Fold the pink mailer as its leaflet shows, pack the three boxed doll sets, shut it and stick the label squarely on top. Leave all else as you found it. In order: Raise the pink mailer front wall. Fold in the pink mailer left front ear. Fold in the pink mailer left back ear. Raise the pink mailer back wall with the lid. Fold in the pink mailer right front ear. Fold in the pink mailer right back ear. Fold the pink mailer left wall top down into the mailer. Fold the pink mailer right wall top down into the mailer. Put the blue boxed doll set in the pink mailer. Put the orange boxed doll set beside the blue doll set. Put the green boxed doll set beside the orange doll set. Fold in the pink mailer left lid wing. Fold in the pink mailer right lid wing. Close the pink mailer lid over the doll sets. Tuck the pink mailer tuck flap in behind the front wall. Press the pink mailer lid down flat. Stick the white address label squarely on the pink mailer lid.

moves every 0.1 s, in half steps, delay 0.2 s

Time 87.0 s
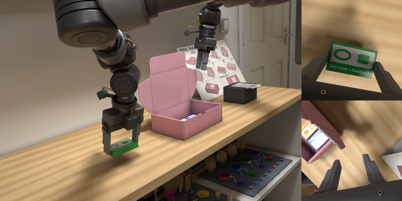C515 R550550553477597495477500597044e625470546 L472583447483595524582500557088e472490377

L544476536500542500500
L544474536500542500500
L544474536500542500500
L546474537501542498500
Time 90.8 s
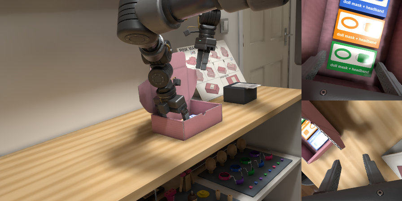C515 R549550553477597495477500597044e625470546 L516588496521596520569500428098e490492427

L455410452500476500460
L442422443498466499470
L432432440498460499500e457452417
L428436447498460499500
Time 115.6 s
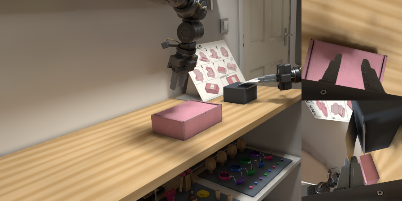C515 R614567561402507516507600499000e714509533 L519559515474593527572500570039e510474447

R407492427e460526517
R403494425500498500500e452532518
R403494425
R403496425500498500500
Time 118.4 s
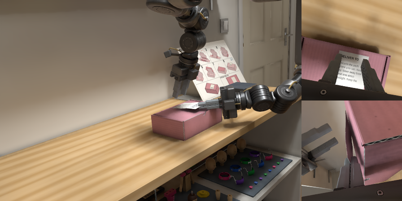C515 R537575502401507514507600499000e655551524 L522570517474593527572500570039e513482450

R498490499 L504532502
R500488500500500500513 L502528501
R500492500 L500518500
hold
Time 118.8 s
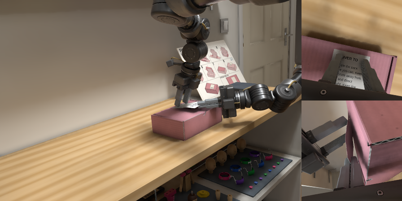C515 R536574502401507514507600499000e655550524 L523578518474593527572500570039e515487451

hold
R500500500
hold
R504500497
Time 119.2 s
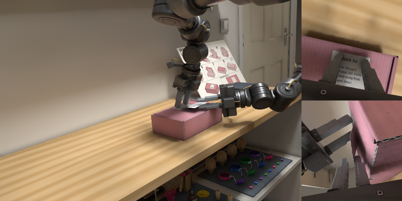C515 R537573502401507514507600499013e655550524 L523578518474593527572500570039e515487451

R519500485
R538498470e523508494
R547500457
R543502455500500500520
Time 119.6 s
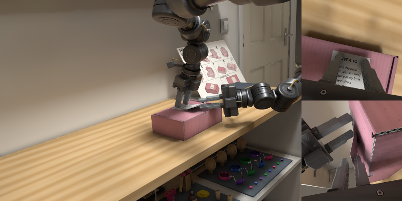C515 R540573499401507514507600499013e658551524 L523578518474593527572500570039e515487451

R531508462
R518512473
R505516489
R497518501
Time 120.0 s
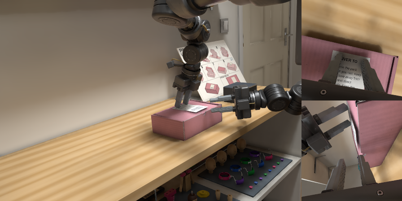C515 R547574492401507514507600499033e662554520 L523578518474593527572500570039e515488451

R488512514
R482506518 L502506496
R486502515 L512506486
L523506473
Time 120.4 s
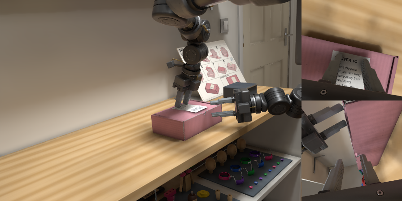C515 R546576493401507514507600499033e661554520 L523578518474593527572500570039e515487451

L533508463
R500498500 L538506461
L538506461
L537506463
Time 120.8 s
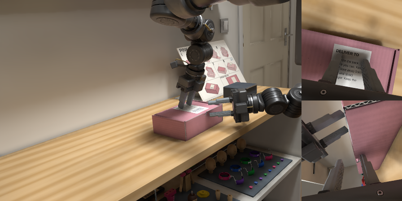C515 R545576494401507514507600499033e661554520 L528578513473592528572500569039e514487450

L535506462e498498499
L538506461
L535504462
L534504466
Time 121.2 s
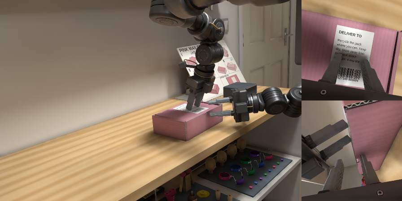C515 R545576494401507514507600499033e661554520 L534578506473592528572500569039e514487450

L524504476
hold
hold
hold
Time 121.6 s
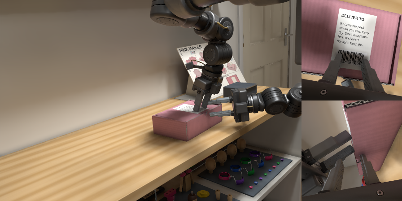C515 R545576494401507514507600499033e661554520 L538578502473592528572500569039e514487450

hold
R521498498 L498476499e501462503
R545494496500500500540 L495452497501502498540e496438500
R563490503501498498540 L480438487504506497540
R569484515499498497540e557472529 L464448470506514497540
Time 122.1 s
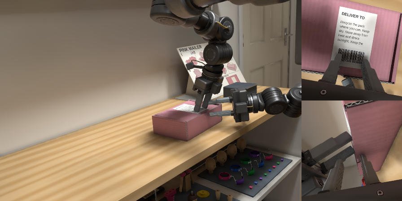C515 R547576494401507514507600499033e664553520 L538576502474593527572500570039e514481450

R568476533500496496540 L439460453510520494540
R567472544499496493535 L421472439514526491532
R568468555500496491500 L414476431516528490500
R572466557498496490500 L415476429517530493500
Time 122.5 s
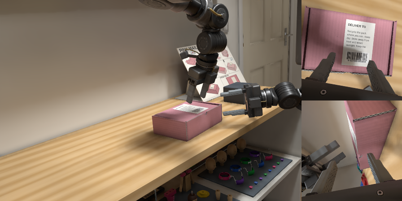C515 R560573498401510512510600499075e676546527 L531567495480592534578495562077e498475436

R574466558500494491500 L419476431517530493500
R574466558500494491500e576404537 L419476431515530492500e415512324
R571466559498494490500e575400530 L418476433515530492500e433512319
R565466556497496492500e571406519 L420478436515528492500e456512333
